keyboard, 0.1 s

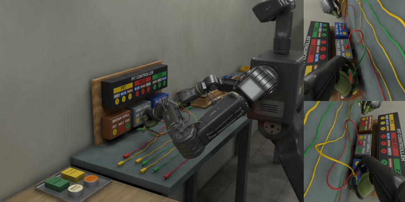R 154 565 1826, -31 72 63, -90 0 -44, 3, tips 18 34 106, 19 58 108, 6 45 63, -11 43 56, -22 41 51. L -48 578 1516, -71 70 9, -12 0 -99, 3, tips 18 -34 106, 20 -59 108, 6 -45 63, -10 -43 56, -22 -42 51. Base. Camera 653, 0 28 96, 100 0 0

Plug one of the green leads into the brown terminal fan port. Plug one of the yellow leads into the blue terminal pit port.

R> a18 f4 s7 q6 x3 L> a3 f1 w14 e5 x2
